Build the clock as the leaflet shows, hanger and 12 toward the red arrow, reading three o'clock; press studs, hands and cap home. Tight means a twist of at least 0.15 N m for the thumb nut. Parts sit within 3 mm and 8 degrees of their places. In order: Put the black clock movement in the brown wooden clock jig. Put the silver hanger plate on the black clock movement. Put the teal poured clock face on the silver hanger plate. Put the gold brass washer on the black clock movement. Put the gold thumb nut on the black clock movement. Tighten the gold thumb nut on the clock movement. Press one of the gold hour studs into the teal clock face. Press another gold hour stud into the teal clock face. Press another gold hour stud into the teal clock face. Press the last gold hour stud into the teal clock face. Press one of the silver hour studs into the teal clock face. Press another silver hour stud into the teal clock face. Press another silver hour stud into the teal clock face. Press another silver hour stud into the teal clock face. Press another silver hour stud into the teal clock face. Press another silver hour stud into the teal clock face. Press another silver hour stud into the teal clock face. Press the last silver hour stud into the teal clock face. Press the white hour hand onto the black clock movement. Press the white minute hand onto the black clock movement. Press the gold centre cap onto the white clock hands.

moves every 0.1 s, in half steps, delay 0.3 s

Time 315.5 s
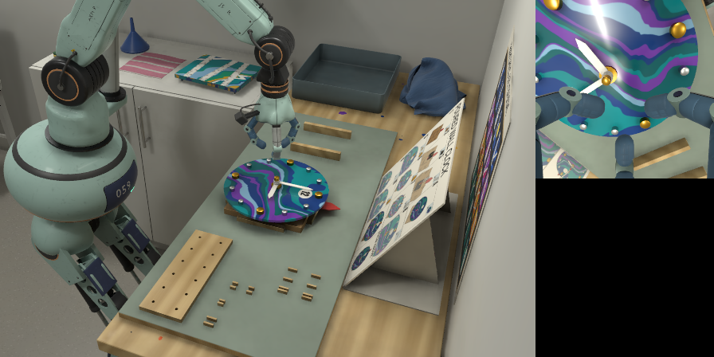C536 R503675525501600500490500599040t500472632i524514633m476514633e433563540

R470500591
R473500582
R476500571
R481500557
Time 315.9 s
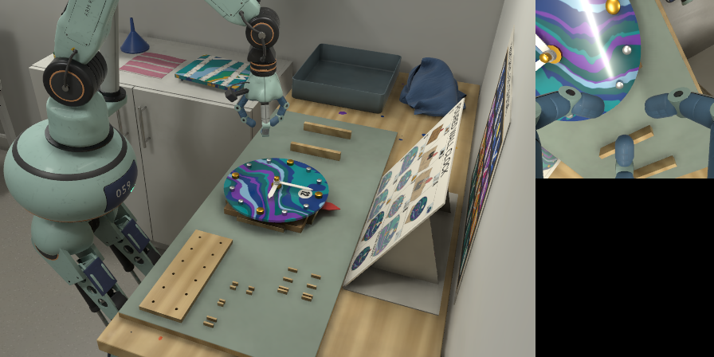C536 R497673543500600499490501599040t500472632i524514633m476514633e428560545

R487502545
R491500533
R495500517
hold
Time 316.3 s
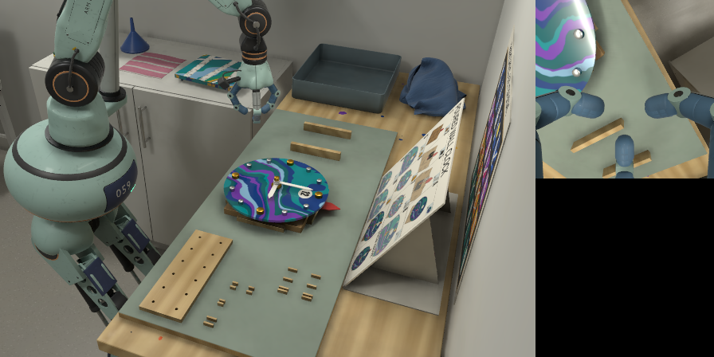C536 R492673559500600499490501599040t500472632i524514633m476514633e424558550

hold
hold
R500500500
hold
